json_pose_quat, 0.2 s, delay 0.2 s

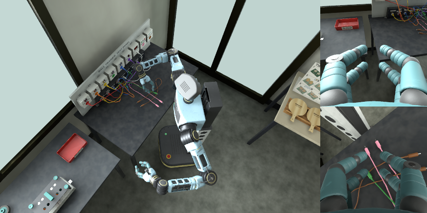R 277 -291 137, -41 52 -75, 91 30 -28, 21, tips 19 -19 131, 19 19 132, -19 19 131, -19 -19 131. L 403 357 254, 58 -70 -42, -77 -64 0, 21, tips 19 19 131, 19 -19 131, -19 -19 131, -19 19 131. Base. Camera 343 672 1731, -7 -45 -89, -99 11 3
{"right": {"position": [0.277, -0.291, 0.137], "rotation": [0.345, -0.585, -0.730, -0.082], "gripper": 0.021, "thumb": [0.019, -0.019, 0.131], "index": [0.019, 0.019, 0.132], "middle": [-0.019, 0.019, 0.131], "ring": [-0.019, -0.019, 0.131]}, "left": {"position": [0.403, 0.357, 0.254], "rotation": [0.227, 0.763, -0.357, 0.488], "gripper": 0.021, "thumb": [0.019, 0.019, 0.131], "index": [0.019, -0.019, 0.131], "middle": [-0.019, -0.019, 0.131], "ring": [-0.019, 0.019, 0.131]}, "base": [0.000, 0.000, 0.000]}

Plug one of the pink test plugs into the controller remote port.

{"right": {"position": [0.256, -0.290, 0.116], "rotation": [0.441, -0.460, -0.749, -0.180], "middle": [-0.019, 0.020, 0.131]}, "left": {"gripper": 0.022}}
